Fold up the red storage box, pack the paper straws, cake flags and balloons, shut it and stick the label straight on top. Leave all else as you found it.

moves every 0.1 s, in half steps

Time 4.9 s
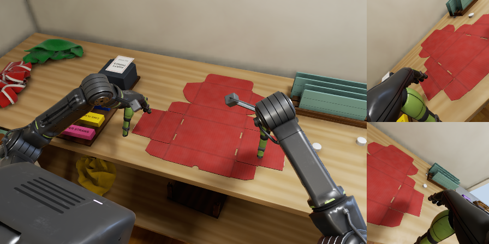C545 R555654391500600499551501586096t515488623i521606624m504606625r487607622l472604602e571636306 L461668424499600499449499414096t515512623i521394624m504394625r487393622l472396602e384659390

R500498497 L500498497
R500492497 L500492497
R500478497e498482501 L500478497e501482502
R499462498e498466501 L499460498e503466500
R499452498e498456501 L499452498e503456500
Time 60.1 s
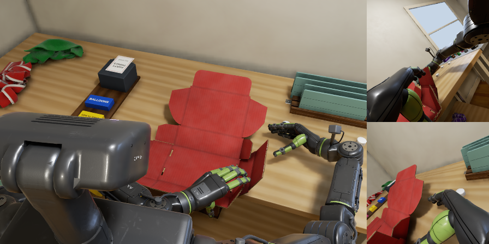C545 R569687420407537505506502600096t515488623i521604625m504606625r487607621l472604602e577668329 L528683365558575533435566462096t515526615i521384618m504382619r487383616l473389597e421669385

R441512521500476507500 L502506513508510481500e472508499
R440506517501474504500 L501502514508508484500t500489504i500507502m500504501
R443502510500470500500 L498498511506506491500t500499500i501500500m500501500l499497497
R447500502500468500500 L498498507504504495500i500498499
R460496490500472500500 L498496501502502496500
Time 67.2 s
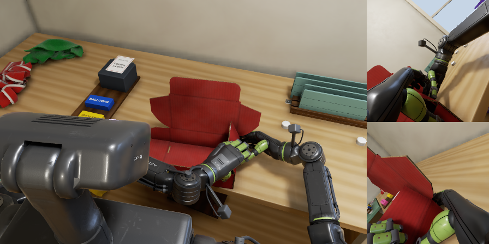C545 R539687410406533489495517598096t515488623i521599626m504606626r487607621l472604602e576675317 L535679390533579552434558453081t519510623i521415625m504413626r487415622l473410609e433657388

L488506514487470500500t496496501i500512500m500512500r500512500
L484504512488468494500i500512500m500512500r500511500
Ri500492502 L483504510490466490500t497487502i500500499m500499499r500502500l499500500
Ri500492502 L482504509490464490500t498486503i500496500r500501500
Ri500492502 L482506509490464493500
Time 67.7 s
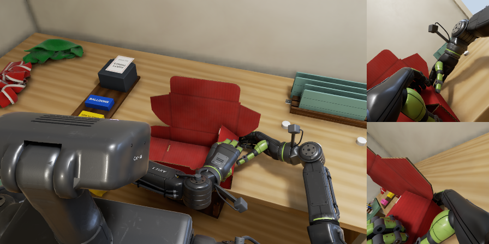C545 R539687410406533489495517598096t516488623i521600626m504606626r487607621l472604602e576675317 L532680392523583551452555432072t515508624i521422625m504421625r488421622l473411609e439663383

L482506509488464494500r499501500e527512480
L483508508486464495500e530508480
Rt499500500 L485508506486464495500e529512476
L485508504485470496500e524520472
Ri500492501 L487508502485476496500e516520475
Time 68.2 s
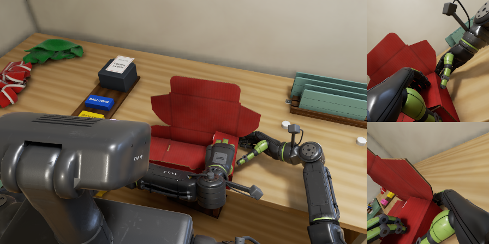C545 R539687410406533489495517598096t515488623i520599626m504606626r487607621l472604602e576675317 L528681393512589545479546414068t515503625i521421625m504419625r488420622l473412609e446666377

Ri500493501 L487510502486478495500
L487510500486480495500
L486510495495492496500t500494500i500501499m500502500
L487512490504508499500
L486514485512518499500i500501500r500502499
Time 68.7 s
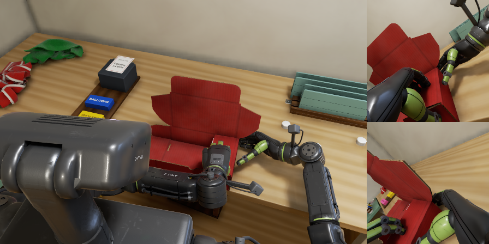C545 R539687410406533489494517598096t515488623i520596626m504606626r487607621l472604602e576675317 L526683392512590542485544411065t515500625i521421625m504417625r487421622l473411609e446669374

Ri501495501 L484516482513520498500t500495500i500501500m500504500
L486516481514520499500i500502500m500505500r500501500
L488516481513522500500
L490516483513522500500t500496501i500505500m500506500
Ri500498500 L491516484511520502500r500501500
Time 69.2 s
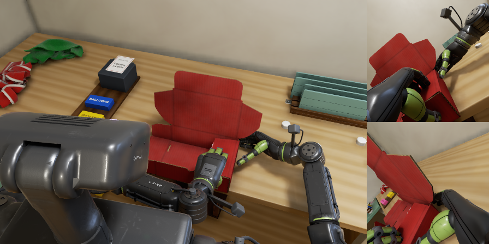C545 R539687410406533489495517598096t515488623i521594627m504606626r487607621l472604602e576675317 L524685388522583551470555422063t516496625i521418625m504418626r488423622l473411609e437671378

Ri500499500 L492514486508516501500e477516500
L494510489504510502500t499498500e482520493
Ri500501500 L497508492501506502500r500501500e490514493
Ri500502500
Ri500509498
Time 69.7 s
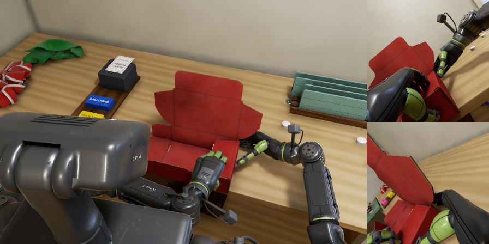C545 R539687410406533489494517598096t515488623i521595627m504606626r487607621l472604602e576675317 L523686387525581553465559427060t516495626i520418625m504420626r488424622l473411609e434674377

Ri500510498 Lr500501500
R499498498t500504501i500502499m500495499r500494500l500497502
R501500492507508500500t500512501i500487500m500488499r500487500l500491505
R507504482514516499500t500513501i500487500m500489500r500487500 Lr500501500
R521508472518528497500t500513500i500490499m500488500r500487500l501491504
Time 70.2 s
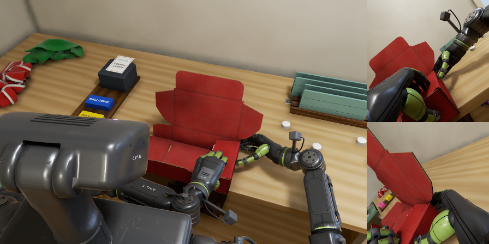C545 R540688409406534496500512599081t515498624i521593625m504596625r487595621l472597606e576677312 L523686387526581553465559427060t516495625i521419625m504421626r488425622l473411609e434674377

R535506467520536493500t500512500i500503500m500488500r500487500l501491503
R545498464517538490500t500513500m500488500r500488500l500490502e517492405 Lr500501500
R552490466516532485500t500513500m500502500r500489500l500487501
R536488475526510481500t501507500i500490501m499500500r500500501l500498500
R514488482536486475500t501500500i500496500m500496500r500497500l500499500 Lr500501500
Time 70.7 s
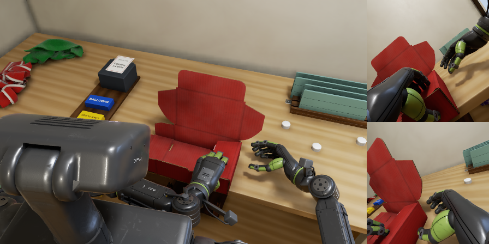C545 R552688401414543527524487596056t515517624i521590626m504586625r487580622l473583610e579677291 L523686387525581553465559427060t515495625i521419625m504421625r488426622l473411609e434674377

R499490486544470475500t500502500i500489500m500488500r500497500l500497500
R495488486547462473500i500490500m500495500l500496500
R490488487549460471500i500489500m500495500l500497500
R490486487551460472500t500508499i500497500m500496500l500498500
R490488487551462472500t502527493i500490498m500490498
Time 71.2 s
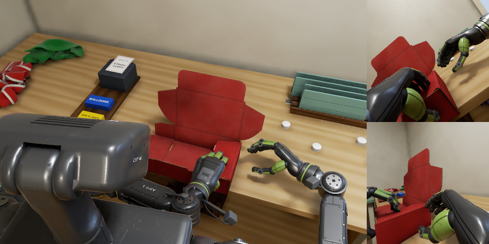C545 R551685398417552520488448584042t515520624i521579626m504576625r488576622l472578610e572684299 L523686387526581553465559427060t515495625i521419625m504422625r488427622l473411609e434674377

R491488484550462470500t500504499i500495499m500498499
R491488484550462470500t500490501i500498500m500502500
R491488484550460470500t499484503
R491488484550460470500
R491488484550462470500
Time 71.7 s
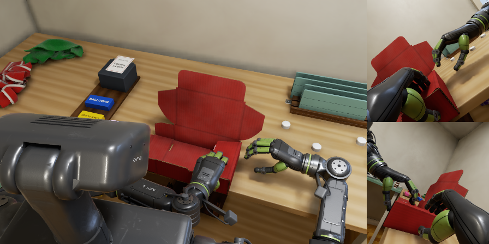C545 R549683393426565520444425535041t515519624i521575625m504575625r488576622l472578610e571683311 L523686387526581553465559427060t515495625i521419625m504422625r488427622l473411609e434674377

R489488486549462471500
R484490489544464472500e509480528
R473494500530476473500e506486521
R462498513516488475500e499494518
R452502523505496476500
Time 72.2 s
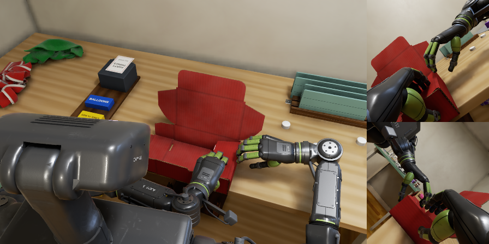C545 R543682394438575524422437499041t515519624i521575625m504575625r488576622l472578610e572680318 L523686387526581553465559427060t515495625i521419625m504422625r488427622l473411609e434674377

R449502528499502476500
R450500527496506475500
R457500522495508474500
R468500514496506478500
R478502507498504484500i500501500
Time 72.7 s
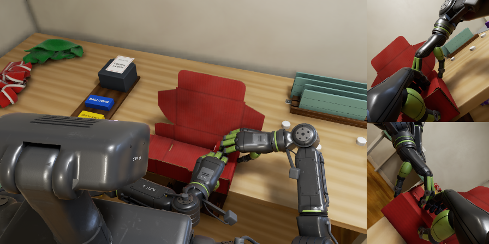C545 R534683400458588523410456504041t516517624i521572625m504575625r488576622l472578610e571678323 L523686387525581553465558427058t515495625i521419625m504424625r488427622l473411609e434674377

R486502501500502490500
Ri501504500
hold
Rt499503500i501505500 L499504498
R493502498t499501500i501499501m500496500r500495500l500497500
R493508498497502490500i501497501
R493516498496504478500m500496500r500495500l500496500
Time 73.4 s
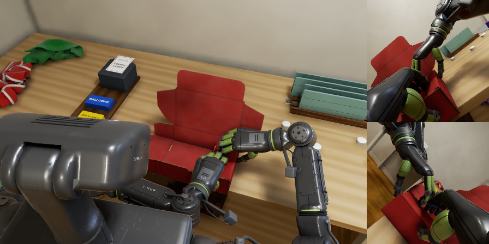C545 R533684400464590523408461506040t515516624i521571625m504572625r488572622l472575610e572677323 L523686387525581553465558427057t515495625i521419625m504426625r488427622l473411609e434674377

R493524498495506466500t500501500i500495500m500496500r500495500l500496500
R496530498493508460500i501500500m500496500r500495500l500496500 L502498499t500496500i500506500m500498500r500501500
R498536497494506462500m500496500r500495500l500496500 L504488499i500504500m500498500
R498538497495504469500i501501500m500496500r500495500l500495500 L509480498t500496500i500503500m500497501
R499536496495504474500m500496500r500495500l500495500 L512476496500502500500t500496499i500503499m500496501r500501500
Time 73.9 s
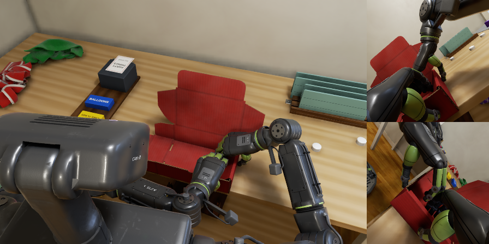C545 R534691401494598520401491513036t515517624i521570626m504566625r488565622l472569610e574674325 L524686386525582552465558426048t515493625i521427625m504433623r488428622l473411609e435674377

R498524494498502484500m500496500r500495500l500494500 L508480497t500495500i500503500m500495502
Rt500503500i500499500m500501500r500499500l500497500 Lt500493499i500505500m500495502
R494506492t501522495i499489497m500496498 L501494502t500491499i500507500m500498502r500501500
Rt503539488i499480494m501492497 Lt500493499m500498502
R497496500500500500500t506546481i499476491m501488495 L497498500500500500500t500493499i500506499m500499501
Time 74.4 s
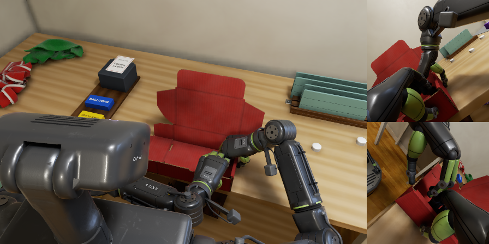C545 R535694400500598519401497515016t514530622i520563624m504561624r488562622l472564610e574674325 L525684386525582552464558427034t515486624i521435625m504438623r488429621l473411609e436673377

R497494500t505533485i500479491 Lt501493499i500505499m500500501
Rt506532485i500476490m500487495r500495500l500495500 Lt501493500i500504500r500501500
Ri499478491m500487496r500493500l500493500 Lt501494500
Ri500478491m500487496 Lt501494500i500502500m500502500
R496500495t507530485i502477491m501486495r500495500l501495500 L499498498t500495500i500489501m500490501r500498500l500509501
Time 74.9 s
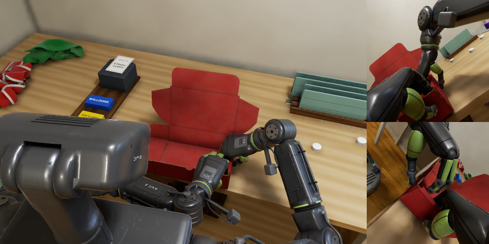C545 R535694401500598519401497515003t514538621i521557623m504555623r488556622l472558610e574674325 L525684386525582552464558427028t515482624i521440624m504438624r488430621l473411609e436673377

R496508491500498493500t506532483i499477489m501486494r500496500l501496500 L504494499l499512500
R494516489500498487500t506534482i497476489m501486494r500496500l500496500 L509488498500502500500t500494500l499510500
R496518488499498488500m500486493r501493497 L514482489495508504500t500492500m500492501r500499500
R497518490 L520476480489514506500t500491500m501489502l500501499
R498514491500500493500t506536481r501494497 L524476475486518508500t500490499m501487502l500502499
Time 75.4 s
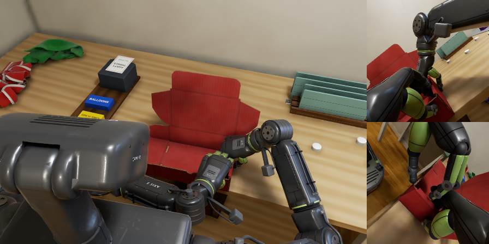C545 R535695400505598519401503515002t515536622i521554624m503553624r488552621l472553610e574674325 L527681383525584547459554426033t515480625i521429625m504433624r488429621l472424610e438672377

R502514493499500496500 L519484476486516508500m501489502e516476511
R507512492500498503500 L511492482491510504500t500498499m500493501e511472514
R508510491500498507500 L504496489496506501500t500503500m500500501e506480511
R510508493502498509500 L501496494t500504501m499504500e502490506
R506508495500498510500 Lm500505499
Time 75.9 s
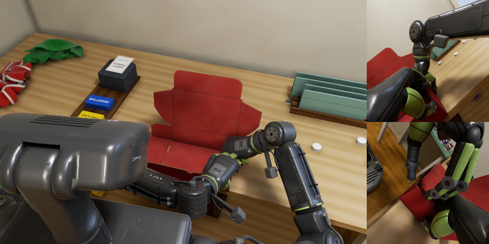C545 R535695400501598521401499513002t515537622i521555625m502553624r488551621l472553610e574675324 L530679379526588539451547426034t515476624i521429625m504425626r488428621l472426609e441667379

R505506496 Lt500502500
hold
R502508496498500501500
Rt505535481i498476487m503486492
hold
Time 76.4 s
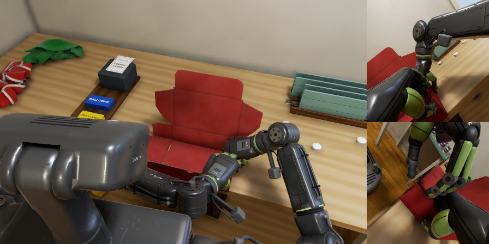C545 R536695400498598521401495512002t515537622i521555625m502553624r488551621l472553610e574675323 L530679379526588539451547426035t515478624i521429625m504428625r488428621l472426609e441667379

hold
L500504503
L502508506
L502512506
L501514504
Rt504534482m502485491 L500518503
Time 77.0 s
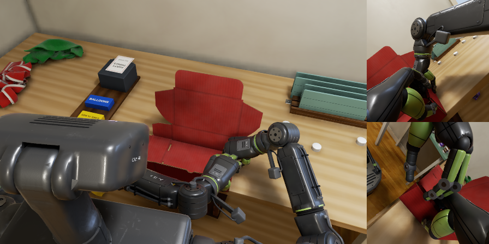C545 R536695400498598520401495513002t516537622i521555625m503553624r488551621l472553610e574675323 L531682380526588539451547427035t515478624i521429625m504428625r488429621l472426609e440668379

L498518501r499498501
R502510496 L498518501498500501500
R501512494 L497522502r499498500
R501516494 L498526504m499503501
R504520495 L498530504m499505502
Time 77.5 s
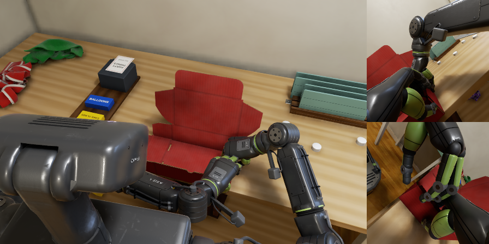C545 R536695400498598521401495513002t516537622i521555625m506553624r488551621l472553610e574675323 L531684379527587541452549427037t515478624i521429625m505423624r487428622l472426609e439669378

R504522495 L496530505m499507502
R502524496t505537479i498478489m499489495 L495528506m499509501
L494528509m499511501r501500500
Lm499512500
R502524496 Lm500514500
Lm500515499r500501500
Lm500515499
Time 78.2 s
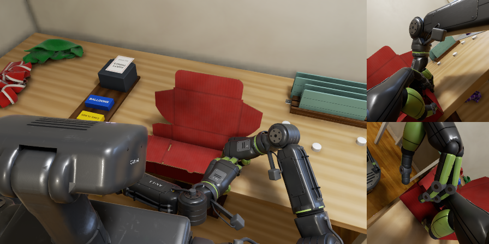C545 R536695400498598522401495513002t516537622i521556625m506554625r488551621l472553610e574675323 L532684379528586542452551429037t515478624i521429625m504423626r488428621l472426609e439670378

Lm500516498
Lm500517498
R502522496 L494520509m500518498
R502518496 L494510509m500519497
R502516496 L496498508m500519497e502492503
R501512494 L494488505m500518496r500499500e505486506
R501510494 L492480503m500517495
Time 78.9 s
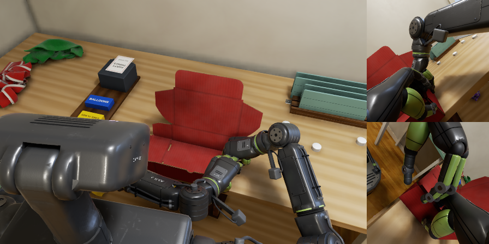C545 R536695400497598521401495512002t516538622i521556625m506554625r488552622l472553610e574675323 L532683380527588540451548427033t515478624i521429625m505430627r488430621l472426609e440668379

R502508496 L493476500r499496501
R502508496 L494482502m499506496
Lm499491501r499495501
Lm500486503r500495500
hold
